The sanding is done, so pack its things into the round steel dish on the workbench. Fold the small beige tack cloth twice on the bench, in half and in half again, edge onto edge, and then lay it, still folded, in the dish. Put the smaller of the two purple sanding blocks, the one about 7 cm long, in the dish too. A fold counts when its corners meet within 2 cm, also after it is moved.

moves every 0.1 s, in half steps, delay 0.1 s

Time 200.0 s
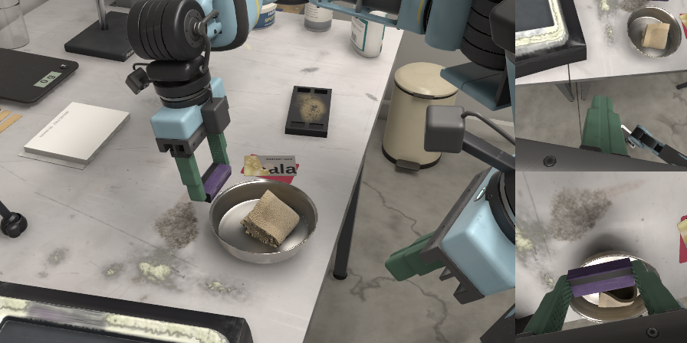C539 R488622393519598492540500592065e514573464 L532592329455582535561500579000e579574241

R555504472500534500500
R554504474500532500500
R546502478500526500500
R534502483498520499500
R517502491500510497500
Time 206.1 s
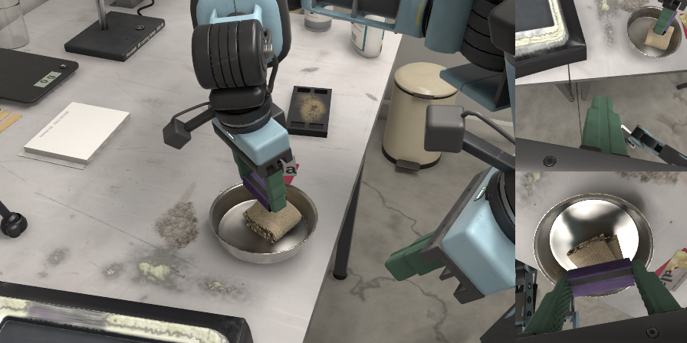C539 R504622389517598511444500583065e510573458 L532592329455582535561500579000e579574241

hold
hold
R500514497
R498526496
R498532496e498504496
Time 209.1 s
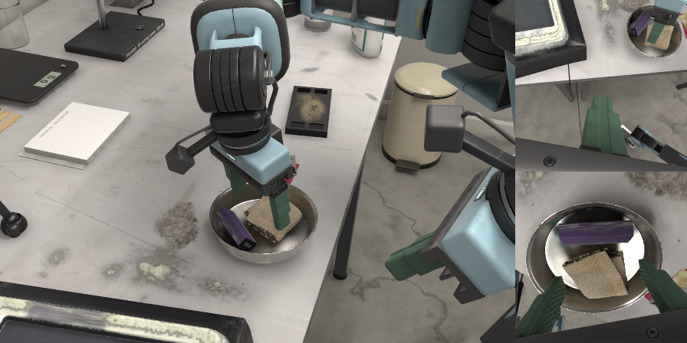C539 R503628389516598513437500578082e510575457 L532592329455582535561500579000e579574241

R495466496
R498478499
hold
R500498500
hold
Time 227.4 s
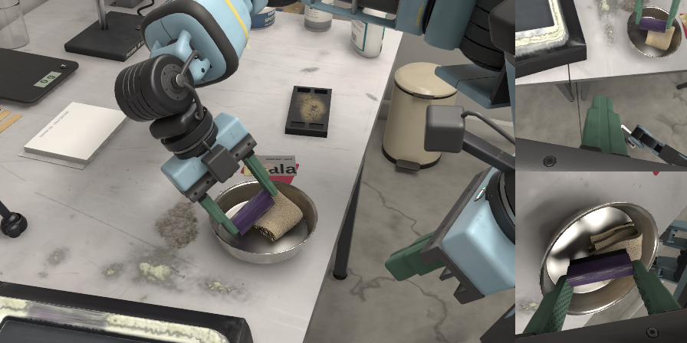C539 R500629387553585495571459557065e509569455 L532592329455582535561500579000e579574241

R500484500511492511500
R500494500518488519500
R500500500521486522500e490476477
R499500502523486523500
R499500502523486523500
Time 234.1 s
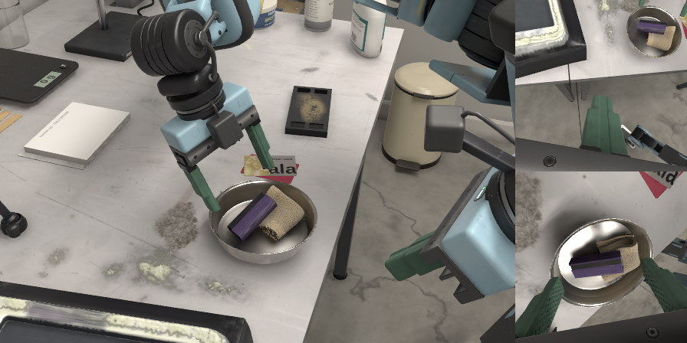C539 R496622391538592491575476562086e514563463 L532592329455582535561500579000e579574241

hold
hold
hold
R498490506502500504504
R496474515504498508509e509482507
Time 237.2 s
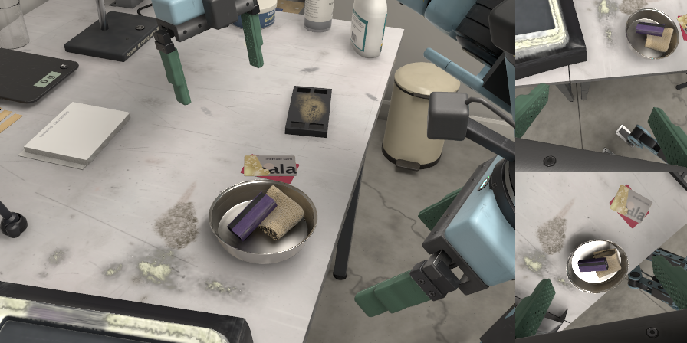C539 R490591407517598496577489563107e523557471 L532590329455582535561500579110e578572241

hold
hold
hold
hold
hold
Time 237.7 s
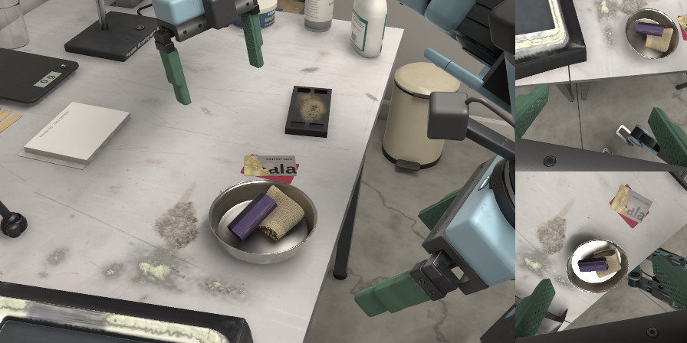C539 R490591407517598496577489563107e523557471 L532590329455582535561500579110e578572241

hold
hold
hold
hold
hold
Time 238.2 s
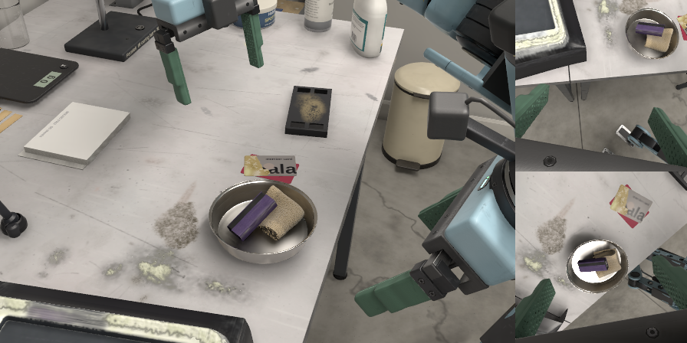C539 R490591407517598496577489563107e523557471 L532590329455582535561500579110e578572241

done
